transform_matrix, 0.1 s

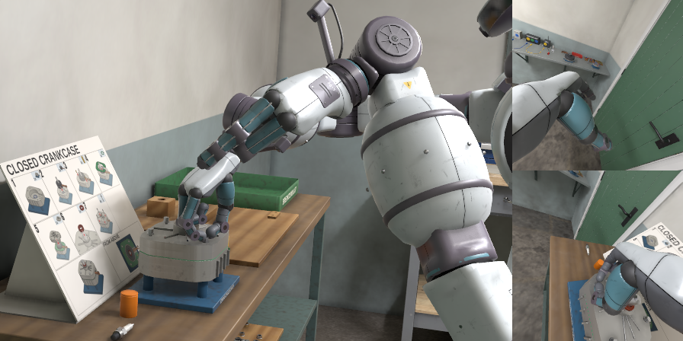R 677 130 985, -1 1 -100, 58 82 0, 0, tips 24 45 133, 27 70 136, 9 55 88. L 532 589 1231, 79 5 -61, 9 -100 4, 68, tips 21 2 153, 21 -118 155, 9 -54 93. Base. Camera 272 1553 1380, 21 -96 -17, -97 -23 7
right matrix: -0.818 0.575 -0.010 0.677 0.575 0.818 0.005 0.130 0.011 -0.002 -1.000 0.985; gripper: 0.000; thumb: 0.024 0.045 0.133; index: 0.027 0.070 0.136; middle: 0.009 0.055 0.088
left matrix: 0.603 0.086 0.793 0.532 0.082 -0.996 0.045 0.589 0.793 0.038 -0.608 1.231; gripper: 0.068; thumb: 0.021 0.002 0.153; index: 0.021 -0.118 0.155; middle: 0.009 -0.054 0.093
base: 0.000 0.000 0.000

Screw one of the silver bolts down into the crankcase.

right matrix: -0.572 0.820 -0.008 0.677 0.820 0.572 0.008 0.128 0.011 -0.002 -1.000 0.983; thumb: 0.025 0.049 0.131; index: 0.029 0.062 0.132; middle: 0.009 0.055 0.087
left matrix: 0.603 0.086 0.793 0.532 0.082 -0.996 0.046 0.589 0.793 0.037 -0.608 1.232; index: 0.021 -0.118 0.154
